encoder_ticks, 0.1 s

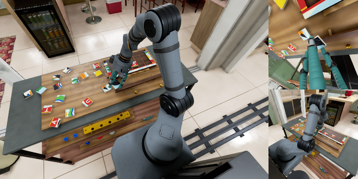R joints 46 -57 25 117 25 45 -48, 492 66 87, 2 38 -92, 32 -88 -36, 58. Torso joints 777. Base. Camera 6 141 720, 52 -22 -82, -39 -92 0
2570,1394,2331,3376,2332,2559,1506,58,777,0,0,2048

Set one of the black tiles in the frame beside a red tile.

2538,1499,2408,3233,2270,2658,1516,51,777,0,0,2048
